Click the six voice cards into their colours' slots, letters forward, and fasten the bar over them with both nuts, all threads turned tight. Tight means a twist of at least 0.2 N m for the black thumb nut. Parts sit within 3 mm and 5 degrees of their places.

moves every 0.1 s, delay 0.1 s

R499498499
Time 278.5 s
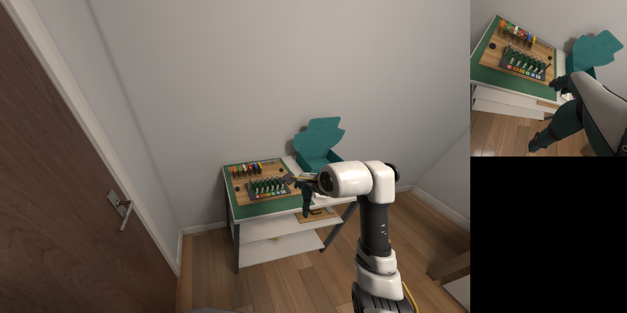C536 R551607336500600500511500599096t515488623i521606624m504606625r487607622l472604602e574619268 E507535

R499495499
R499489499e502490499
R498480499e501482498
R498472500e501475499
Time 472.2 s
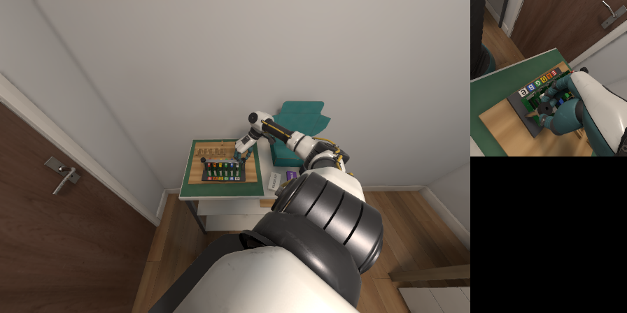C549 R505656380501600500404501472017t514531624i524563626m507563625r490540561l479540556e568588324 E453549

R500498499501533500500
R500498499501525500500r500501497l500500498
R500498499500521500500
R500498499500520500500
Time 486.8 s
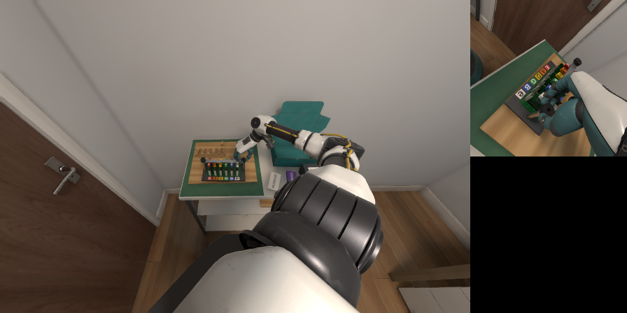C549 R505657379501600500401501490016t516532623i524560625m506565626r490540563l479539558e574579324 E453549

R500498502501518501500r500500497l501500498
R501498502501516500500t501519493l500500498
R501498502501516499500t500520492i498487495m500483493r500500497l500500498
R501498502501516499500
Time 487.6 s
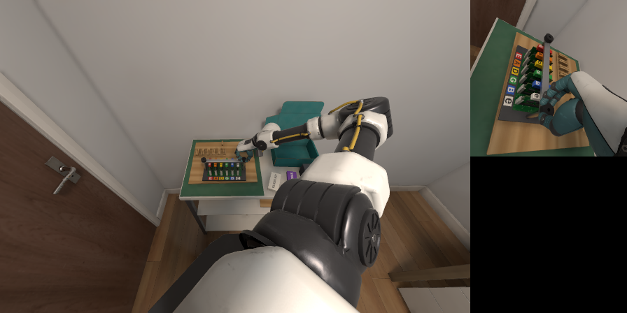C549 R505657379501600500407501537014t516532623i524556624m506564626r490541557l479540553e575559329 E453549

R500499499500502500500
hold
Rt501522492i498491497r500501499
hold
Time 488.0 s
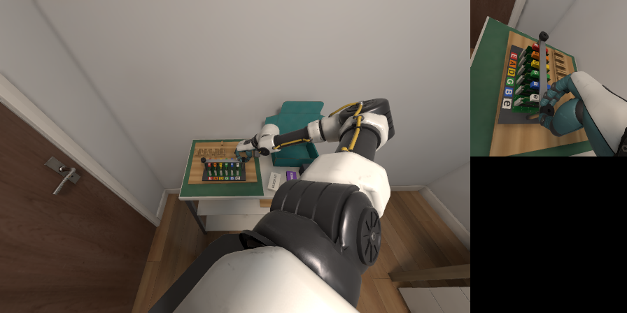C549 R505657380500600500408500540014t515531624i524556624m507563626r490542557l478541551e575559329 E453549

hold
hold
R501500500500495499500t500514496i499495498m499490496e503510496
R502499500500490499500t500502500i500499500m500498500e505517493
R502499499500487500500t499498500i500501500m500502500
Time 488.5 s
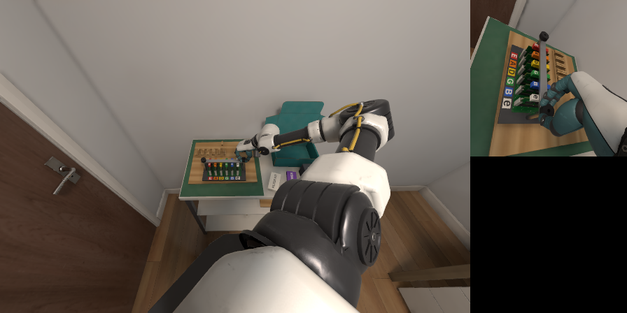C549 R505656380501600500407501536015t516531624i524557625m506563626r490542556l478541551e576563328 E453549

R502499500500482500500t499496500i500503500m501504500
R501500500500476500500t499495499i499504499m500504499
R499499499500473500500t500497500
R499498498500472500500t499500500
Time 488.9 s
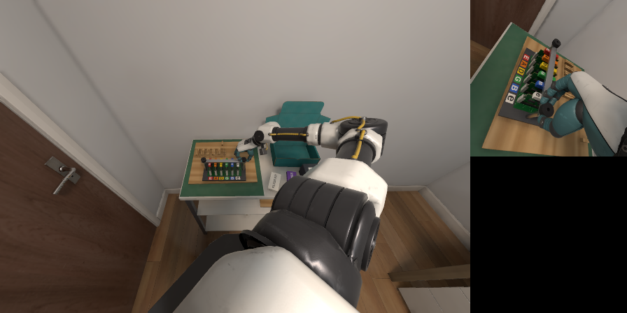C549 R506657380500600500400500509024t515526623i524562625m506568626r490542556l478541551e575576324 E453549

R498498499500468500500t500501500
R498498499500462500500
R498499499500459500500
R499499499500455499500i500504501r500498503l501498502
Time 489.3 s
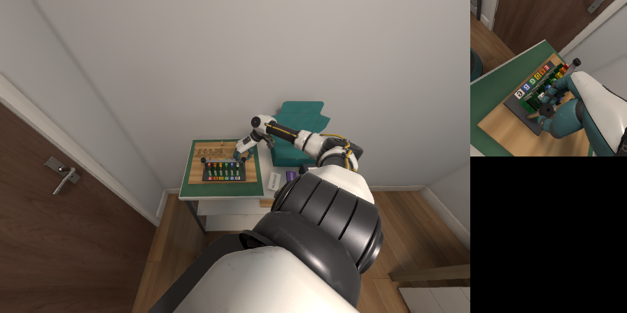C549 R505657380500600501408500460024t515527624i524562624m506569626r490542556l478541551e562593325 E453549

R499498499500453499500t500500501
R498498498499465499500l500499502
R498498498499485499500t499501500r500500502
Rl500500501
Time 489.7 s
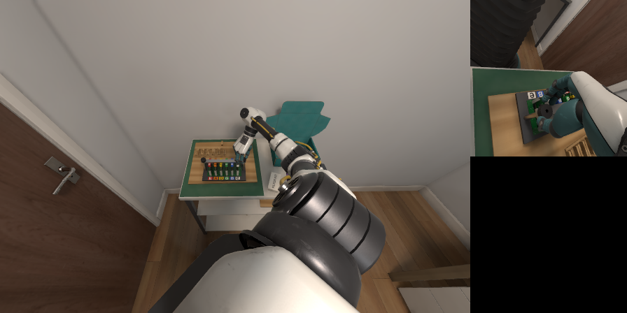C549 R505657379499600500440500420028t516525625i524566625m506569626r490540559l479539553e546600328 E453549

Rt498503499l500500501
Rt498502500i500498500m500497500r500500506l501500505
R501498500t499501500i500495500m500494500l501500506
R501498502500502500500
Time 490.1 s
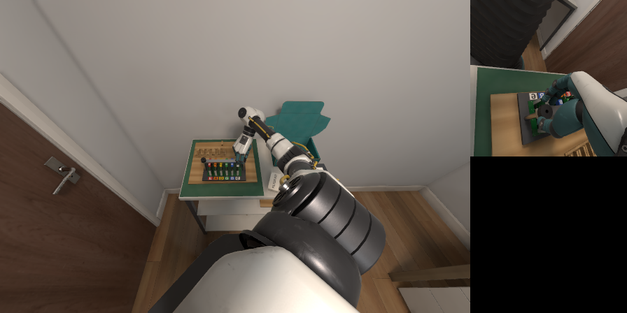C549 R505657379500600500443500418027t515525625i524565625m506567626r490540563l479539557e544600328 E453549

R501498502500506500500i500495500m500494500l500500502
R501498500501511499500i500495500m500494499
R501499499501523499500t501505499i499498499m500497498
R501499500501537500500t501513497i499495498m500494497r500500498l500500498
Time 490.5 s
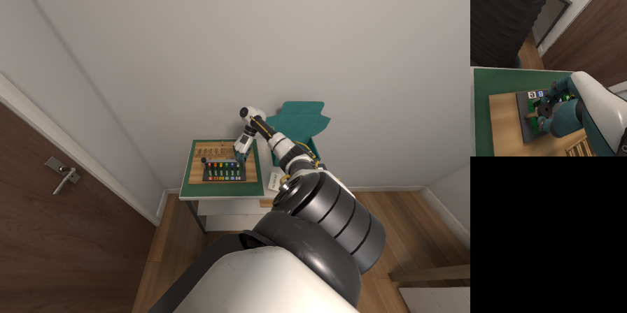C549 R506657380500600500436500423022t515525624i524561626m506563626r490540566l479539560e547600328 E453549

R502499500501544500500t502522494i498491496m499490495r500500497
R502498500500544500500t502523492i498487495m499487494l501500497
R501498499500542501500r500500497
R500498499501536501500t503520493m500486494r500500497l501501498
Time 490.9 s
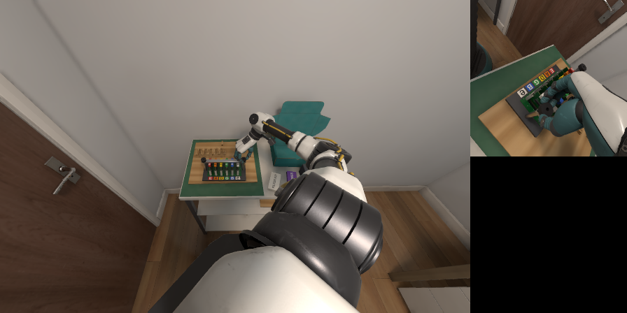C549 R506657380501600500405501469017t514530624i524561625m506563626r490540563l479539557e566589324 E453549

R500498499501528500500r500500497l500500498
R500498499500523500500r500500497l500500498
R501498500500522500500
R501498500501521499500r500501497l500501498
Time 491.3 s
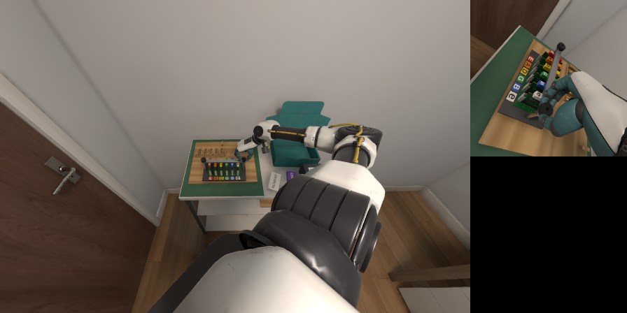C549 R506657380500600500401500516017t514530624i525561625m506563626r490540559l479540554e577570325 E453549

R501498500501519499500
R501498500500516500500
R500498500500514500500r499501499l500501498e496482507
R500498499500513500500e498489504
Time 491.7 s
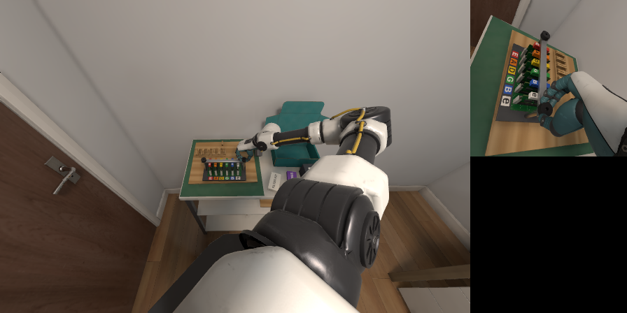C549 R506657381501600500409501541017t516530624i525561625m506562625r490541557l479541552e576561328 E453549

R500499498500512500500e500497500
R500498498500512500500r500501499e504504496
R500498498501512500500e506510492
R500498498501513500500
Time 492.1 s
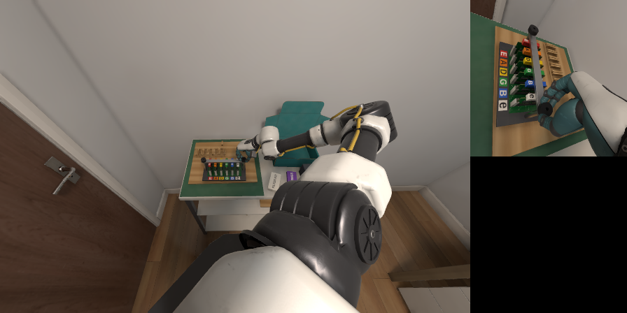C549 R505657381500600500416501554017t516530624i525561625m506562625r490542556l478541551e577561327 E453549

R501498498500513500500
R501498498500522500500
R501498499500535500500
R501498499501544500500
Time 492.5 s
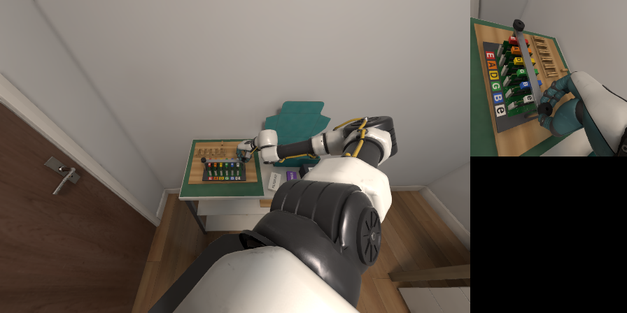C549 R506657380500600500430500572017t515530624i525561625m506562626r490543556l478541551e580570321 E453549

R501498499501547499500
R501498499500549499500
R501498499500551500500
R500498499500553499500
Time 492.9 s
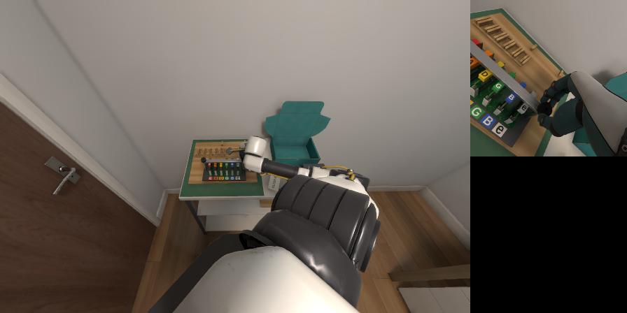C549 R506657381500600500498500600017t517530624i525561625m506562625r490543556l478541551e565611302 E453549

R500498498500555499500t499521493m500488494
R500498498500555499500t498514496i497490497m500492496
R500498498500555499500t498516495m500491496
R500498498500551499500t499515496m500492496
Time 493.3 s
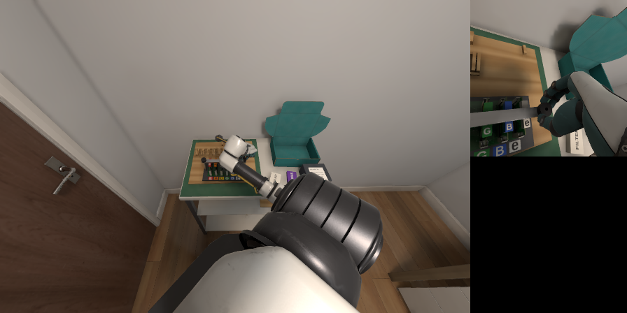C549 R506657381500600500563500578017t516529624i525561625m506562625r490543556l478541551e542624300 E453549

R500497497500532499500t500517494i498490496m499490495
R500497497500512500500t501519494i498488496m499489495
Rt502521492i497487495m499487494
hold
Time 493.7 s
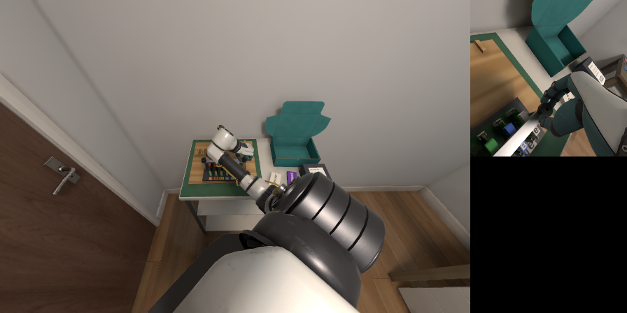C549 R506657380500600500592500539017t515530624i525561625m506562625r490543556l478541551e527624304 E453549

R500498498500500500500t501521493
hold
hold
hold
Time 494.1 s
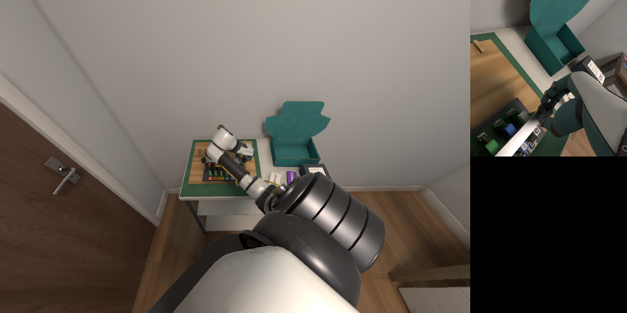C549 R506657380500600500593500538017t514530624i524561625m505562625r490543556l478541551e527624305 E453549

R500498498500490500500t501518494i498489496m500489495
R500498498500479500500t500508498i499495498m500495498
R501498498500464500500t500499500i500501500m500501500
R501498498500452500500t500497500i500503500m500503500
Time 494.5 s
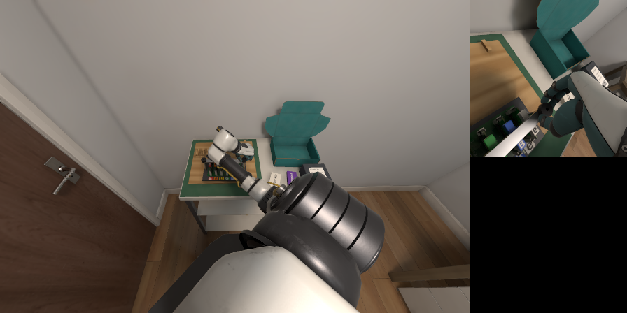C549 R506657380500600500584499555018t515529624i524562625m505562625r490543556l478541551e534625301 E453549

R501498498500446500500t499497500i500503500m500504500
R500498499500444500500
R499498499500445500500
R498498499499446500500
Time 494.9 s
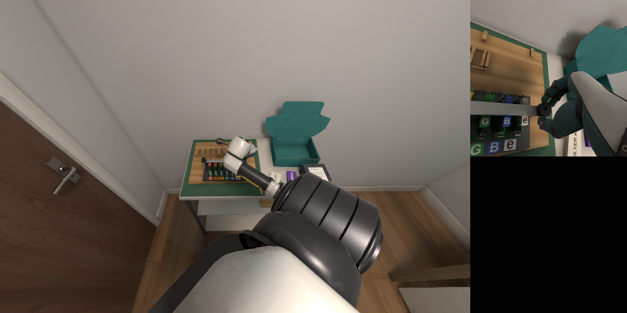C549 R506657381501600501524499597025t514526624i524565625m505566625r490543556l478541551e562614301 E453549

R497498498499448500500i500502500m500501500r500499501l500499501
R496498497499452501500t500501500
R496499497499453501500r500500501
R497499497499453501500r500499502l501499502
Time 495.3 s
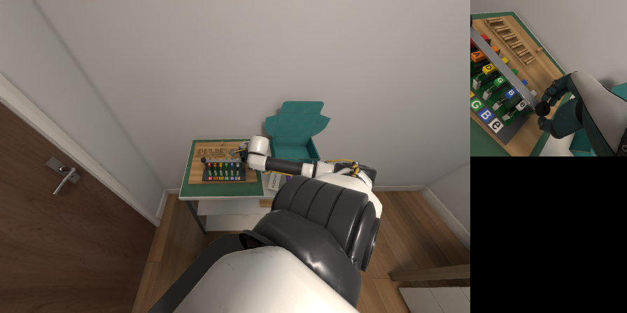C549 R506657381501600501455500589026t514526624i524567625m505567625r490542557l478541552e580582315 E453549

R497499497499456501500m501500500r500499506l501499505
R496498497499470501500e485453530
R497498498499484500500r500500503e489479515
R499498498500491500500
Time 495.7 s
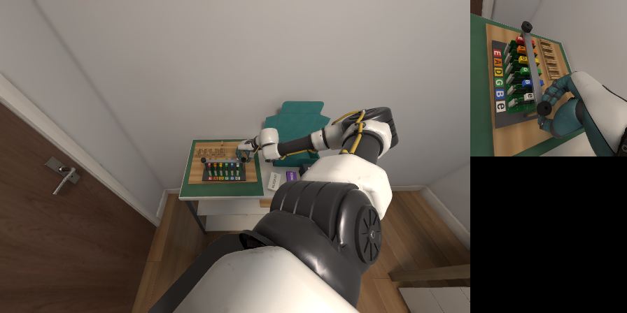C549 R506657381500600500417500555026t514526624i524567625m506567625r490541562l479539556e577561327 E453549

R500498498500493500500e495493505
R500498498500493500500e496494504
R499498497499492500500r500500501e494491507
R499498498500492500500t501500500r500500502l500500502
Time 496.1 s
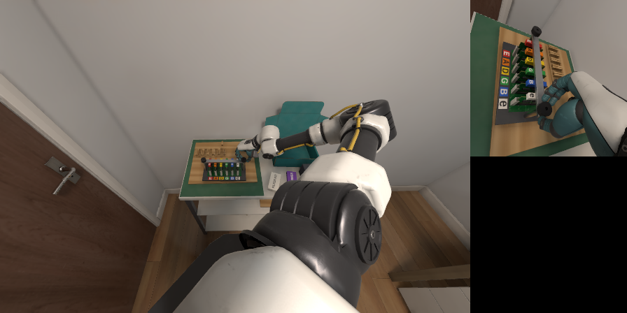C549 R506657381500600500411500546026t514526624i524567625m506567625r490541563l479539557e575559329 E453549

R499498498500492500500
R500498498500493500500r500500502
R502496500501494499500l500500501e488484510
R504496501501494498500e511518489
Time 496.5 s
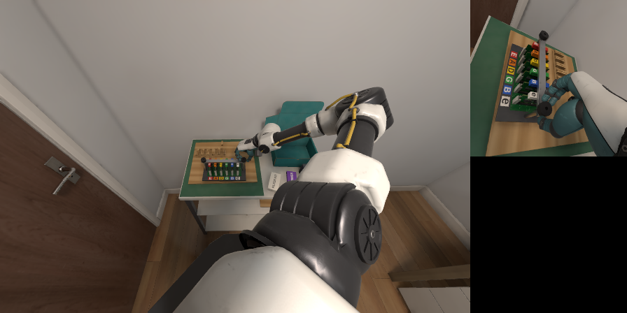C549 R506657381500600500407500536026t515526624i524567625m506567625r490541565l478539559e570552333 E453549

R499498497500493499500e525552473
R495501493499492501500
R496499495499491501500i499498500
R499498498500486500500
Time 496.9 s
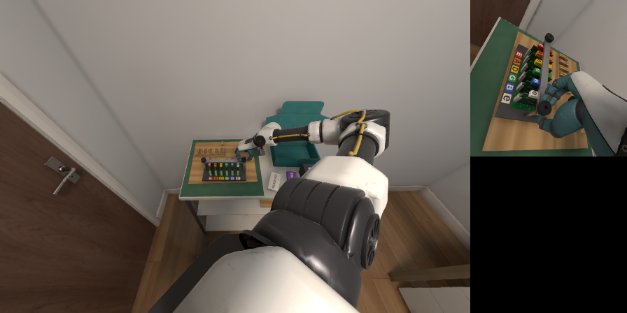C549 R506657381500600500403500526026t515526624i524567625m506567625r490541565l478539559e576568326 E453549

R499499499500477499500i499500500
R498499500500470499500i500500499
R498499499500466500500
R500498499500462500500i501500500
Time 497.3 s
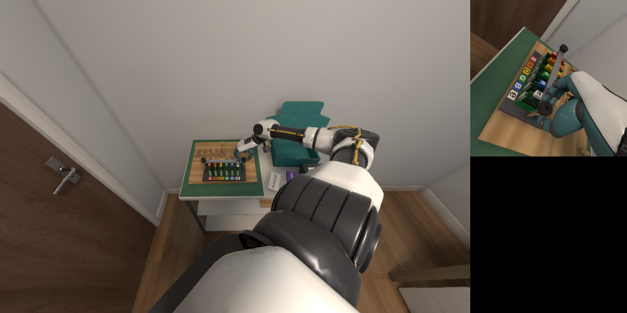C549 R505657381500600501400500491026t515526624i523567625m506567625r490541565l478539559e571584324 E453549

R500498498500459499500
R500499498500455499500
R500499499499451499500
R499498499499462499500
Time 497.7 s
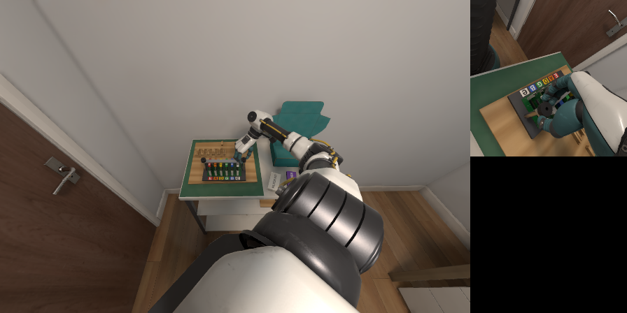C549 R505657380499600501424500435026t515526624i524567625m506567625r490541565l478539559e549599328 E453549

R499497498499481499500
R502498498
hold
Rt499501500
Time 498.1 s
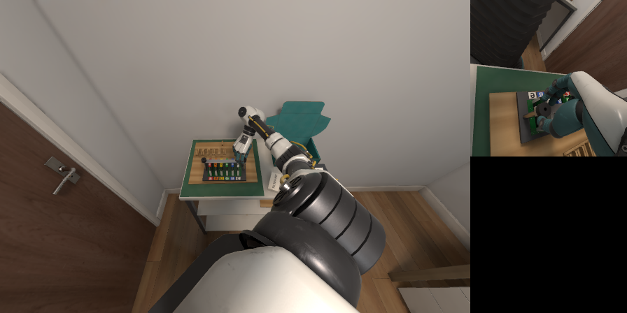C549 R505657380499600499443499418027t515526624i524567625m506567625r490541565l478539559e543600329 E453549

hold
hold
R502499500501500499500
hold
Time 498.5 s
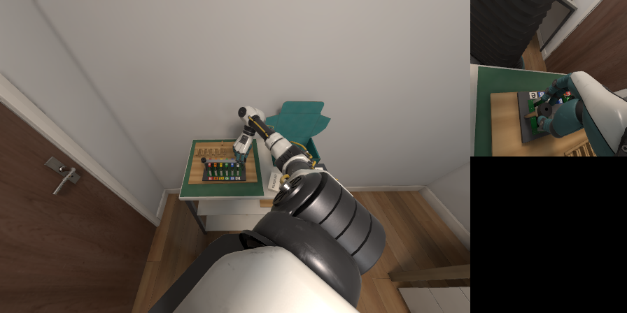C549 R505657380500600500443500418026t515526624i524567625m506567625r490541565l478539559e543600329 E453549

hold
hold
R500498499500502500500t500504500i500495500m500495500
R499498499500503500500
R499498498500507500500t500504500i500495500m500499500
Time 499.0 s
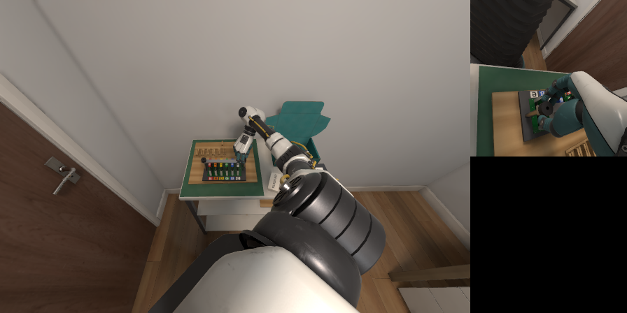C549 R506657381500600500441500419021t515529624i524564626m506565626r490541565l478539559e543600329 E453549

R500499499500513500500t500499500i499499500m500498499
R500499499500527500500t501509498i499496499m500494498
R500499499501540500500t502518494i498491497m499489496r500500497l501500497
R501498499501544500500t503524491i498488495m499486494
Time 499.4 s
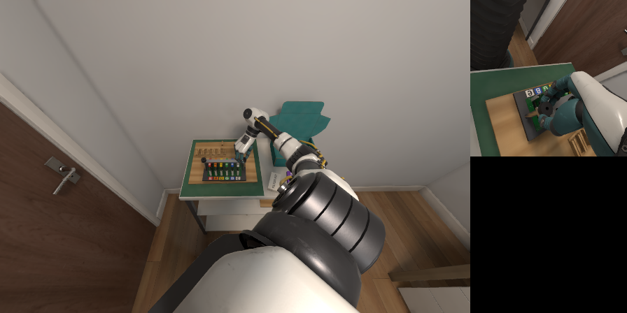C549 R506657381501600500417501445018t515531624i524563625m507565625r490541565l479539558e557596326 E453549

R501498500501543501500i498488496r500500497
R500498500500540501500i498488496m499486494r500500497l501501498
R499498500500534500500l501501498
R499498500501527500500i498487496r500500497l500500498
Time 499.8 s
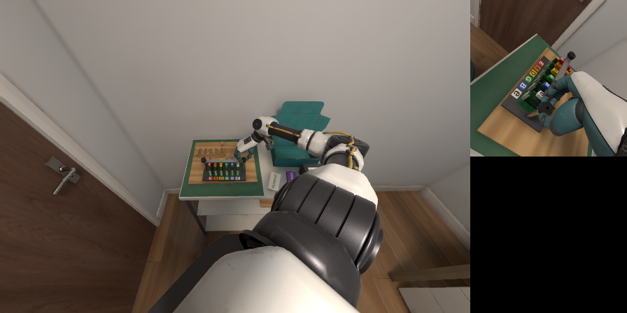C549 R506657381500600499400500498017t515532623i524563625m505564625r490541561l479540555e573580324 E453549

R500498500501524500500t502522492l500500498
R500498501501523500500r500501497l500500498
R500498501501522500500
R500498501501517500500l500501498
